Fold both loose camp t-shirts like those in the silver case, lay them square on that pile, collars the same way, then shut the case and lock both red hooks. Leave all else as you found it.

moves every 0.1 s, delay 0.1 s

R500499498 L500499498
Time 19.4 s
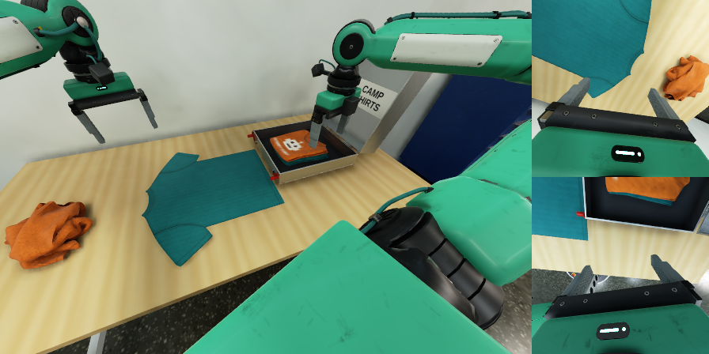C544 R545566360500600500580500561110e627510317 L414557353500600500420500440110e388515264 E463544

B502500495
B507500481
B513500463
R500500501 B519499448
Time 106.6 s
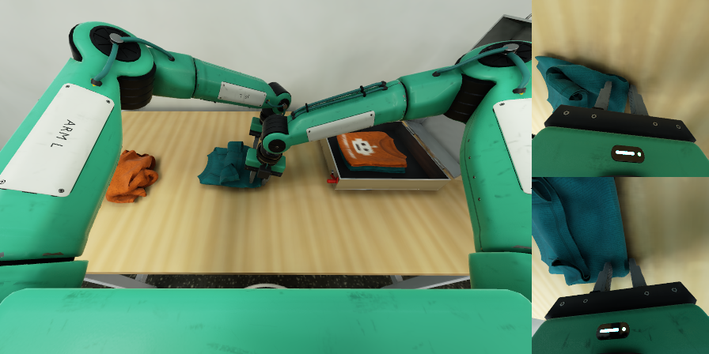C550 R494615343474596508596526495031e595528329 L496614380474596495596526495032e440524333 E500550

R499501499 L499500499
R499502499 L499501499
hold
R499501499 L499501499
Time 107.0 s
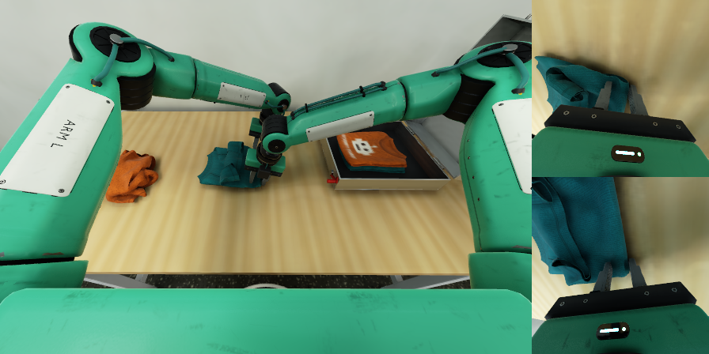C550 R494615343474596508596526495031e594528329 L495615380474596495596526495032e440524333 E500550

hold
L499501499
hold
hold
R499502499 L499502499
hold
hold
R499501499 L499501499
hold
L499502499
hold
L499501499
R499502499
hold
R499501499 L499502499
hold
hold
hold
R499502499 L499501499
hold
L499502499
R499501499
hold
hold
L499501499
R499502499
hold
R499501499 L499502499
hold
hold
R499502499
L499501499
hold
R499501499 L499502499
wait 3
R499502499 L499501499
hold
hold
R499501499 L499502499
hold
hold
R499502499500500500493 L499502499499500500493
R498502499 L499501499
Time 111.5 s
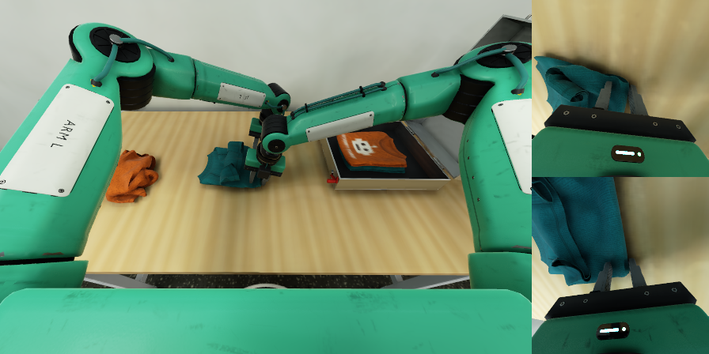C550 R494615343474596508596526496032e594528330 L495615380474596495597526495032e440524333 E500550

R498501499 L498501499500500500500
hold
R499501499500500500496 L499501499500500500496
L499501499
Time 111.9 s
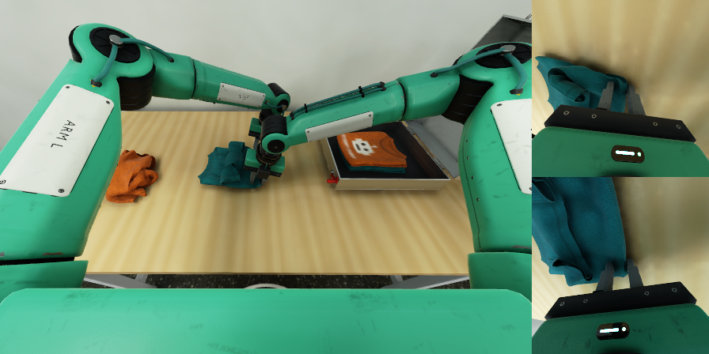C550 R494615343474596508596526495022e594528330 L495615380474596495597526495022e440524333 E500550

R499501500
L499502499
R499501499500500500494 L499502499500500499493
L499501499
R499502500500500500494 L499502500500500500494
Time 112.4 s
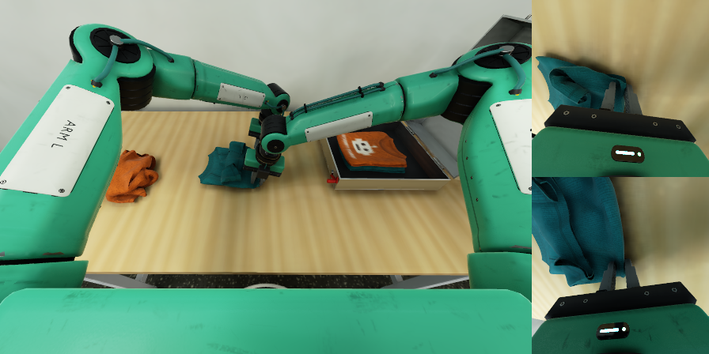C550 R493615343474596508596526495017e594529330 L495615380474596494597526495017e440524333 E500550

R499502500 L499502500
R499502499500500500493 L499502499501500499493
R499501499500500500493 L499502499501500499493
R499502500500500499495 L499502499500500500495
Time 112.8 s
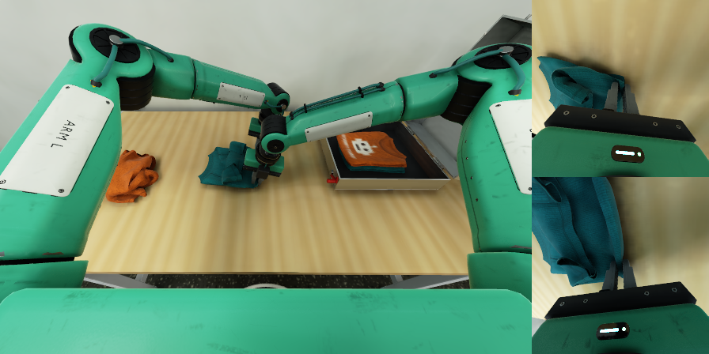C550 R493615344473596508596527496010e594529330 L494615380474596495597526495010e439524333 E500550

R499503500500500499495 L499502500500500500495
hold
R500503499
hold
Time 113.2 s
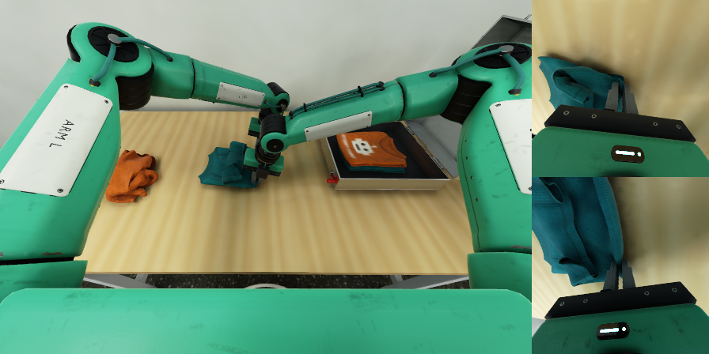C550 R493614344474596508596527496008e594529330 L495614381474596495596526495009e440524333 E500550

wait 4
R498496499500500499500 L497496499500500499500
R497488500500500497500 L496487500500500497500
R495477501500500496500 L493476501500499496500
R493466502501500495500 L492466502500499495500
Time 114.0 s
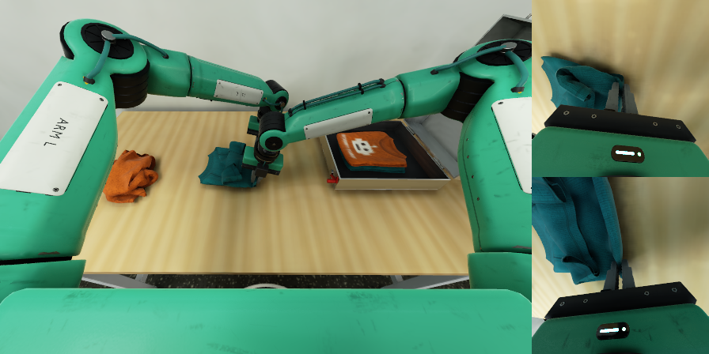C550 R492612343475597508597525496007e593527330 L494612380476597495597524495008e437523332 E500550

R493459503501499494500e486476496 L493459504500499494500
R494458504500499493500e484475495 L493457505500499494500
R495457507500498492500e484477495 L492457508500498493500
R495457509500498492500e483480496 L493457510500497492500
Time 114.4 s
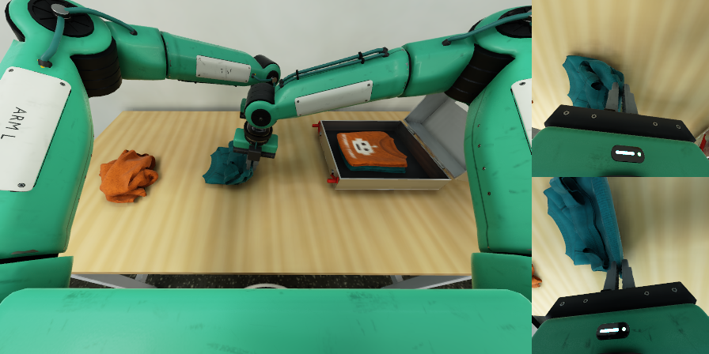C550 R490596345484598509599517497007e588517328 L491596382483598494599516497008e430516329 E500550

R496458511500498493500e484481495 L494459511500497493500
R498458511500498493500 L496458512501498494500
R501458511500499494500 L499458512500499494500
R503458511500500496500 L502458512500500495500
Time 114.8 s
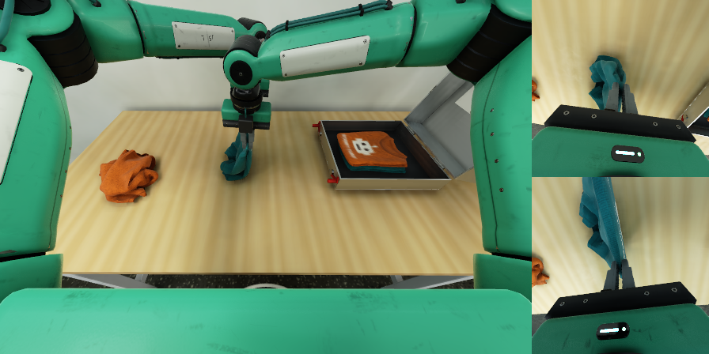C550 R488579350494599509600506500007e581508325 L489578387494600494600506500008e425510326 E500550

R505461511500500497500 L504461511500500497500
R507464510500500497500e495487494 L506464510500500498500
R506472508 L505472507
R504480504 L503481505501500499500
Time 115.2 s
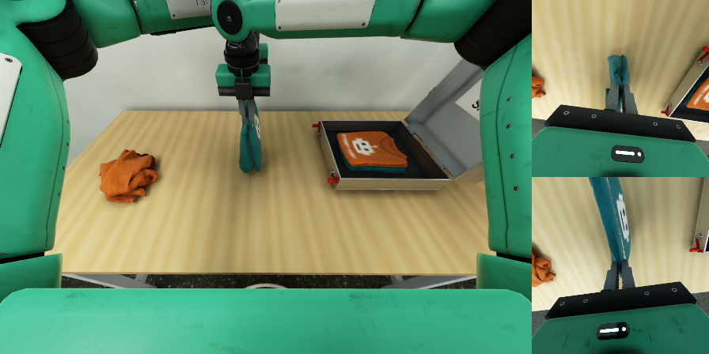C550 R490562355499600508600501500007e579502322 L490562393500600494600500501008e428508325 E500550

R503490502 L502490502
L501496500
R500499499
hold
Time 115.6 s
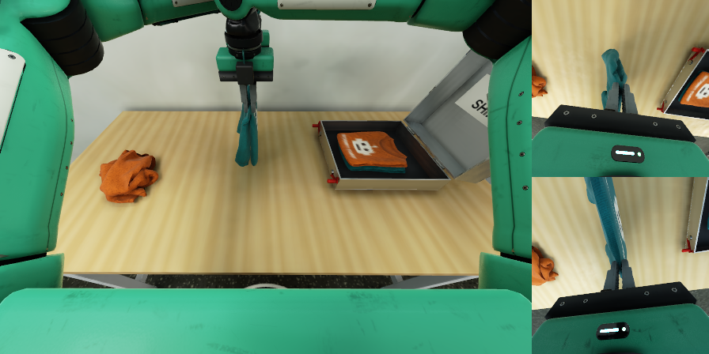C550 R491557357500600508600500500007e579501321 L491557394500600495600500501008e431507325 E500550

hold
hold
hold
hold
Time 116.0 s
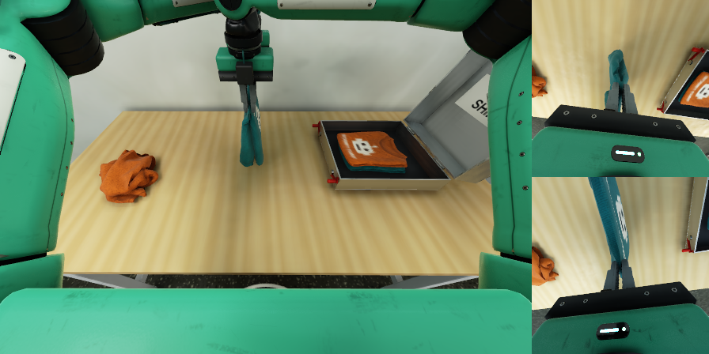C550 R491557357500600509600500500007e579501321 L491557394500600495600500501008e431507325 E500550

hold
hold
hold
hold
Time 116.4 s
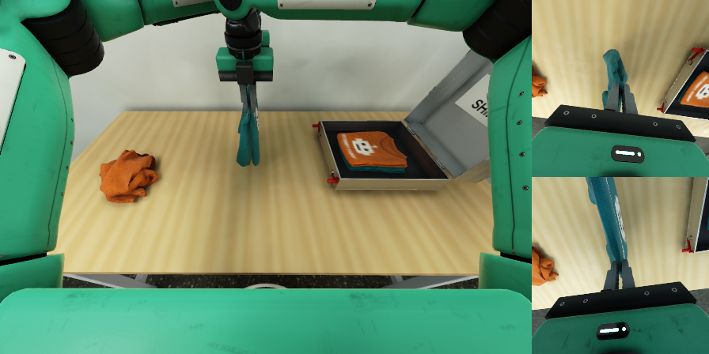C550 R491557357500600509600500500007e579501321 L491557394500600495600500501008e431507325 E500550

hold
hold
hold
hold
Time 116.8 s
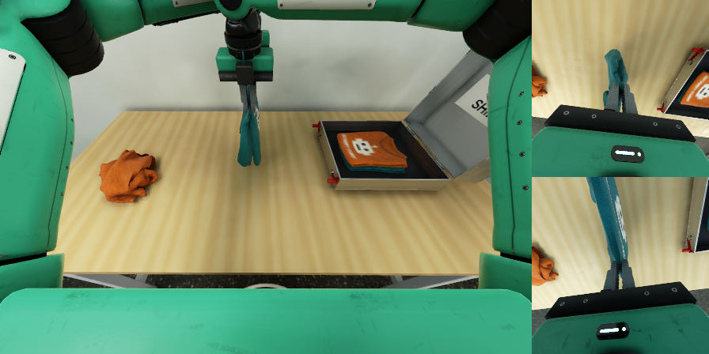C550 R491557357500600509600500500007e579501321 L491557394500600495600500501008e431507325 E500550

hold
hold
hold
hold
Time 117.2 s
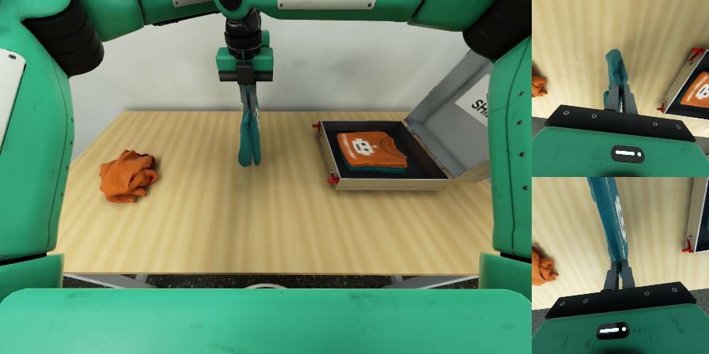C550 R491557357500600509600500500007e579501321 L491557394500600495600500501008e431507325 E500550

hold
hold
hold
hold
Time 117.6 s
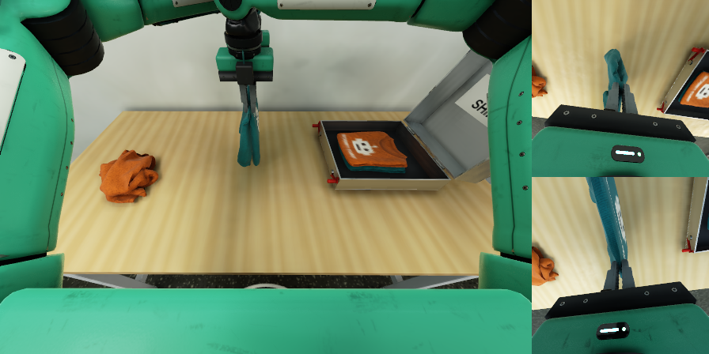C550 R491557357500600509600500500007e579501321 L491557394500600495600500501008e431507325 E500550

R501498498 L500497499
R501493498e498494500 L500492499e505495501
R500484498e498486500 L500484499e504487501
R500476498e497481501 L500476498e504481501
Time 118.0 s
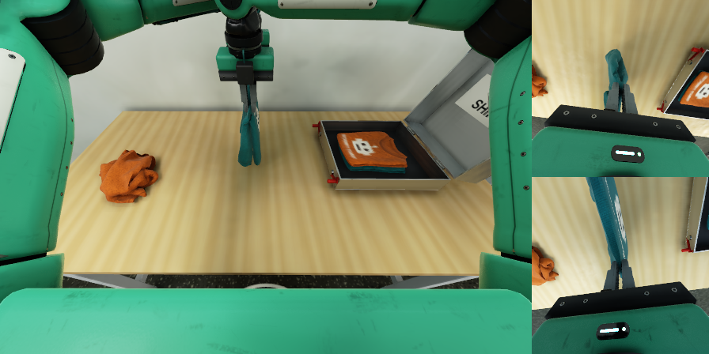C550 R491557357500600508600500500007e579500321 L491557394500600495600500501008e431506325 E500550

R500474498e498480501 L500474498e504481501
R500477499e498481501 L500477499e504483502
R500480499e498483502 L500480499e503484502
R500480499500500499500e498483502 L500481499e503484502
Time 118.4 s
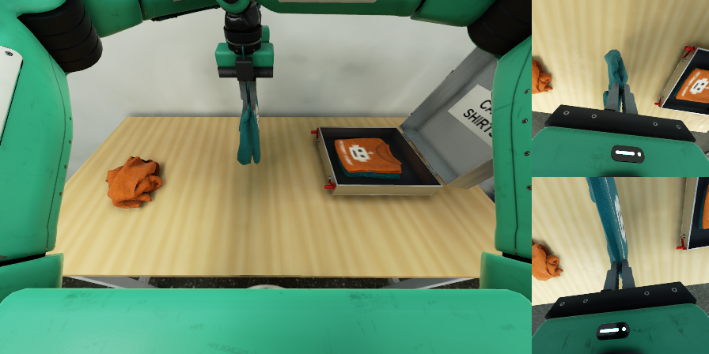C550 R491555357500600509600500500007e579499321 L491555394500600495600500501008e432505325 E500550

R500479499e498483502 L500480499e503484502
R500479498e499482502 L500479498e503483502
R500481498e500482502 L500480498e503483502
R500482499e500482502 L500481499e503483503
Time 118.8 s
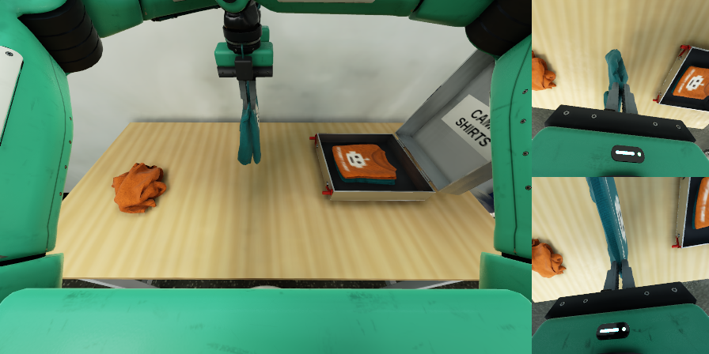C550 R491555357501600509600499500007e579499320 L491555394500600495600500501008e432505324 E500550

R500486499e500484503 L500486499e502486503
R500493499e500492502 L500493499e502493503
hold
R501499499
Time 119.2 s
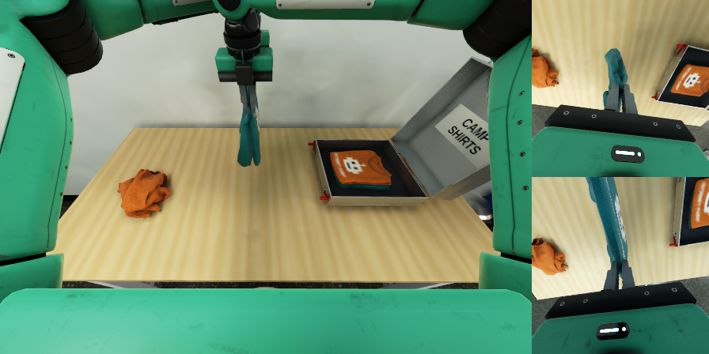C550 R491557357501600509600499500007e579500321 L491557394500600495600500501008e431506325 E500550

hold
hold
hold
hold
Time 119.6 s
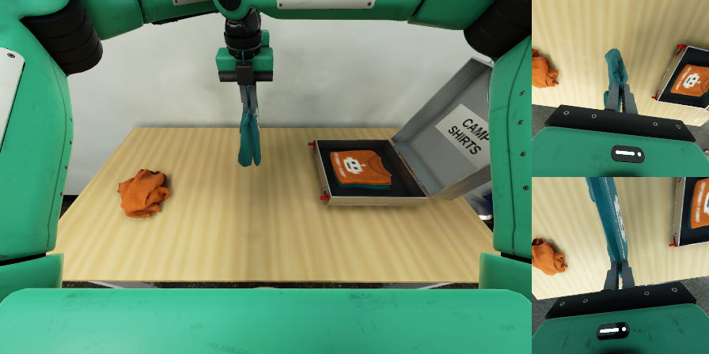C550 R491557357501600509600499500007e579500321 L491557394500600495600500501008e431506325 E500550

hold
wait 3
B500498500
B500490500
B500477500
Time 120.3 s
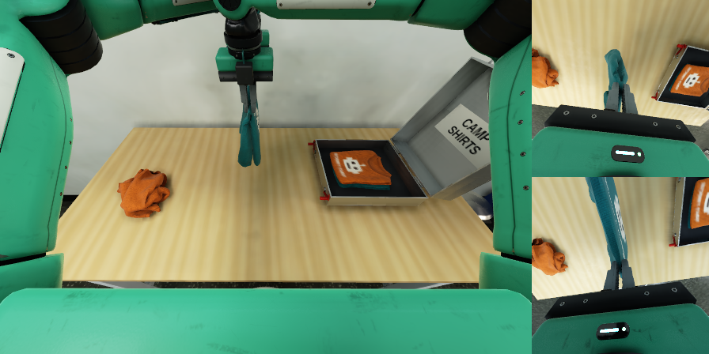C550 R491557357501600509600499500007e579500321 L491557394501600495600499501008e431506325 E500550

B500465500
B500454500
B500445500
B500439500
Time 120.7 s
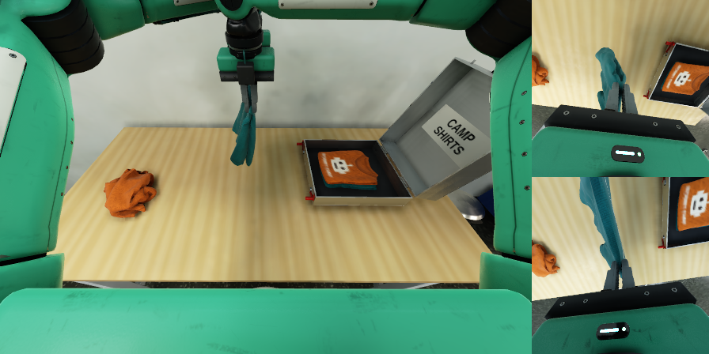C550 R492557357501600509600499500007e577500321 L491557394501600495600499500008e429506325 E500550

B500436500
B500434500
B500436500
B500441499
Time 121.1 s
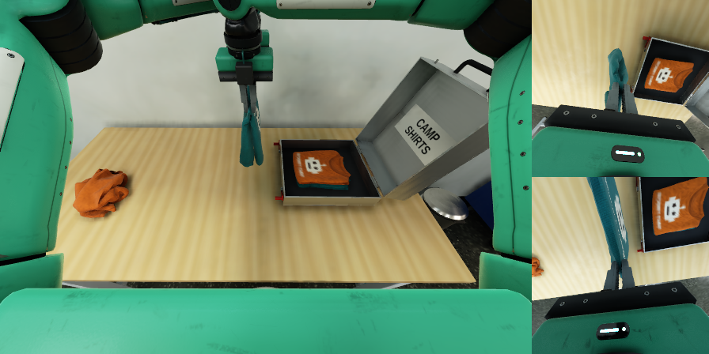C550 R491557357501600509600499500007e575500321 L491557394500600495600500501008e428506325 E500550

B500447499
B500456500
B500467500
B500480500
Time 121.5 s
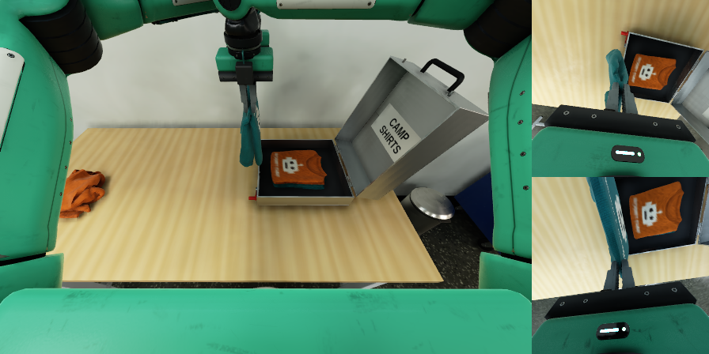C550 R491557357500600509600500500007e576500321 L490557394500600495600500501008e428506325 E500550

hold
hold
hold
hold
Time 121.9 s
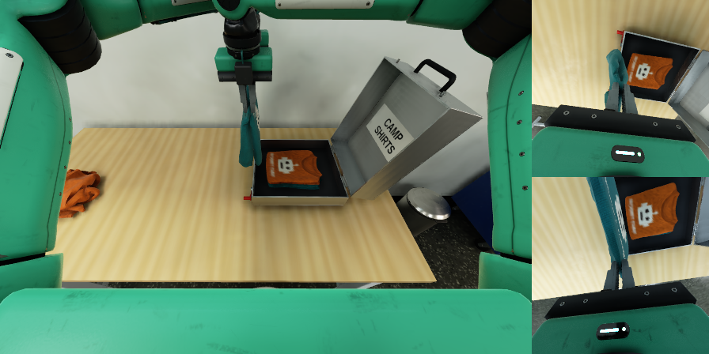C550 R491557357501600509600499500007e579500321 L490557394501600495600500501008e431506325 E500550

hold
hold
hold
L498499499
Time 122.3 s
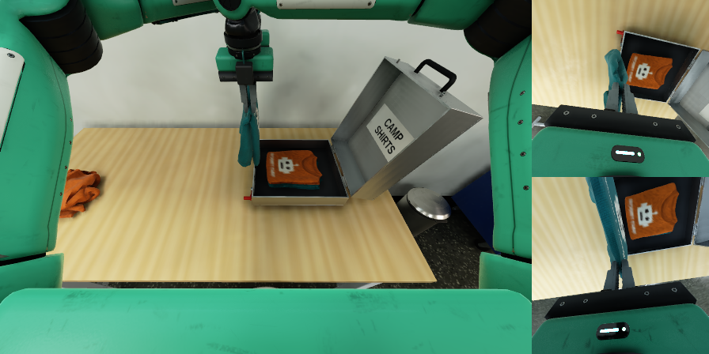C550 R491557357501600509600499500007e579500321 L491557394500600495600500501008e431506325 E500550

hold
hold
hold
hold
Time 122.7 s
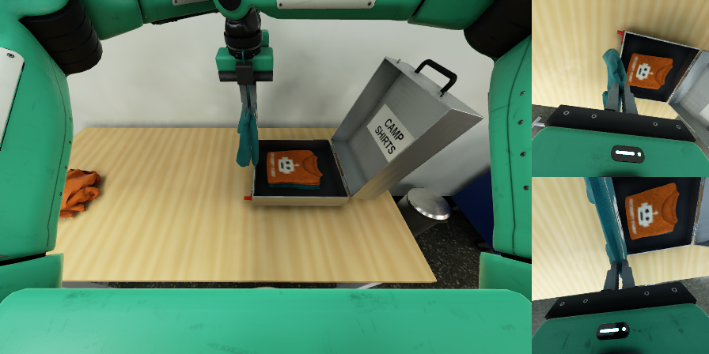C550 R491557357501600509600499500007e579500321 L490557394500600495600500501008e431506325 E500550

hold
hold
hold
hold
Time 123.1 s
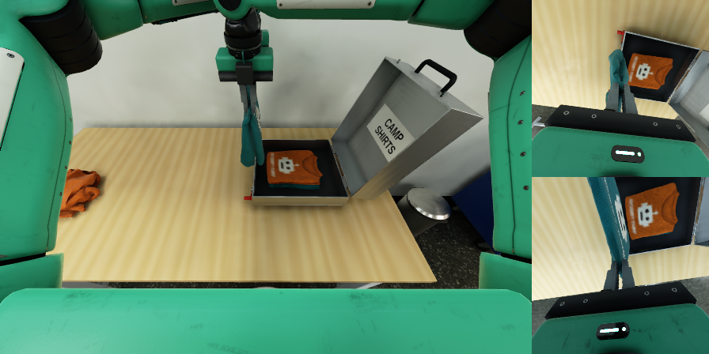C550 R491557357501600509600499500007e579500321 L490557394500600495600500501008e431506325 E500550

hold
hold
hold
hold
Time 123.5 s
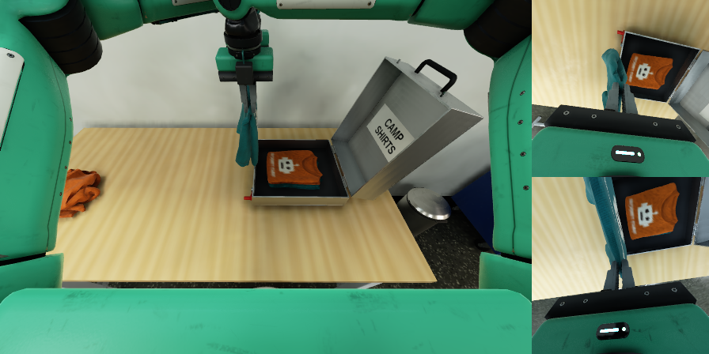C550 R491557357501600509600499500007e579500321 L490557394500600495600500501008e431506325 E500550

hold
hold
hold
hold
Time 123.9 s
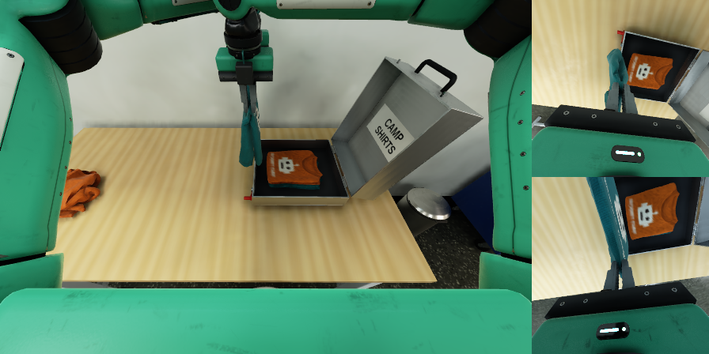C550 R491557357501600509600499500007e579500321 L490557394500600495600500501008e431506325 E500550

hold
hold
hold
hold
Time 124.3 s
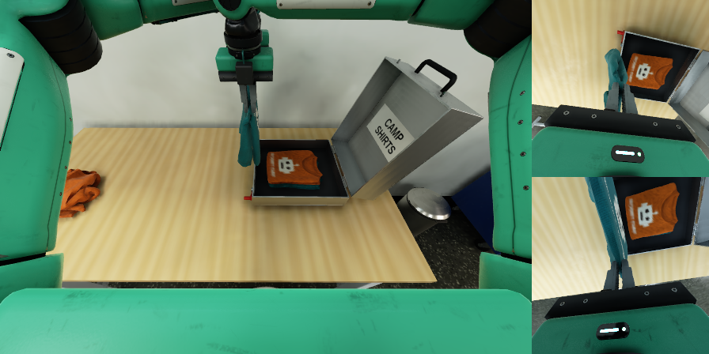C550 R491557357501600509600499500007e579500321 L490557394500600495600500501008e431506325 E500550

hold
hold
hold
hold
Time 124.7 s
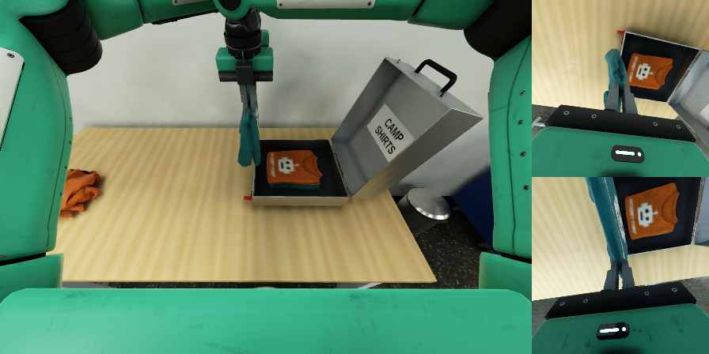C550 R491557357501600509600499500007e579500321 L490557394500600495600500501008e431506325 E500550

hold
hold
hold
hold
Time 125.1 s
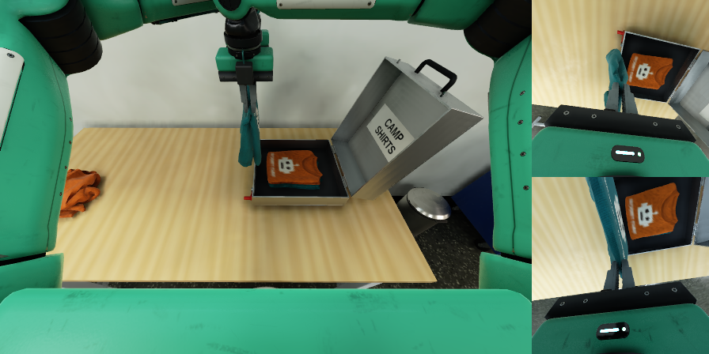C550 R491557357501600509600499500007e579500321 L490557394500600495600500501008e431506325 E500550

R504499499500500499500 L504499498500500499500
R508499499500500498500 L509499499500500498500
R513500499500500497500 L514499499500500497500
R518500499500500496500 L518500499501500496500
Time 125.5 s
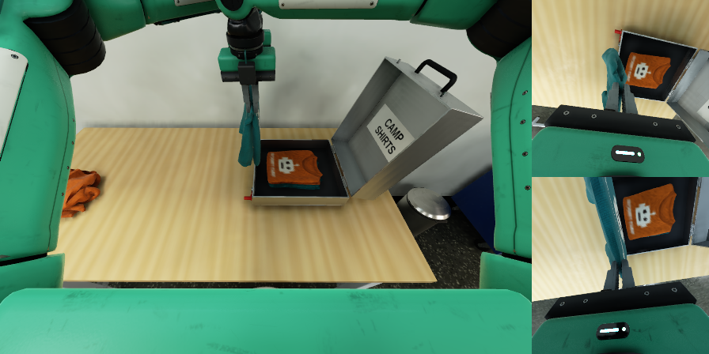C550 R493557357503600509600497500007e580500321 L493557394502600494600498501008e432506325 E500550

R523500499500500495500 L523500499501500495500
R526500499500500494500 L527500500500500494500
R528500500500500494500e512498496 L528501500500500494500
R529501500500500494500e513497495 L529502500500500494500
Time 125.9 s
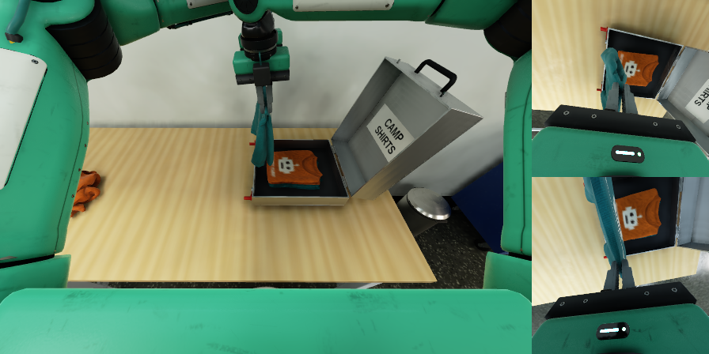C550 R503558357510599509599490500007e584500320 L503557395510599495600490500008e436508326 E500550

R528502499500500493500 L529501499501500493500
R528502499500500493500 L528502499501500493500
R527502499500500494500 L527503499500500493500
R528502499500500494500 L528503499500500494500
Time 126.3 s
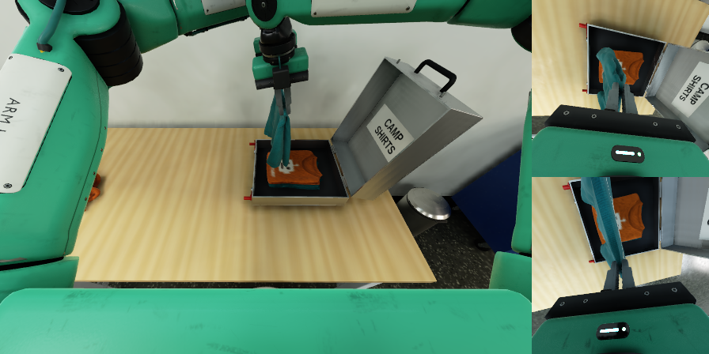C550 R515559358519598509598481500007e590499317 L515559395519598495598481500008e442511328 E500550

R528503499500500494500e511500495 L528503499500500494500
R527503499500500494500e510499495 L528504499500500494500
R527503499500500493500 L527504499501500493500
R527503499500500493500 L527504499501500493500
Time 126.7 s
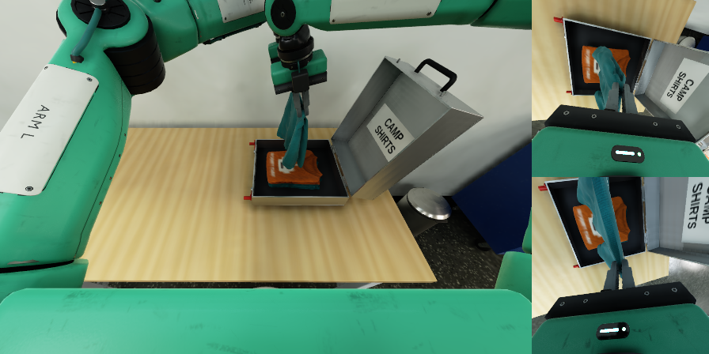C550 R527560358527596509596473500007e596498315 L527560395527596494596473500007e449515329 E500550

R526505498500500494500 L526504499500500494500
R526505499500500494500 L527505499500500494500
R527505499500501494500 L526505499501500494500
R526506498500501494500e510501496 L525507499501500494500
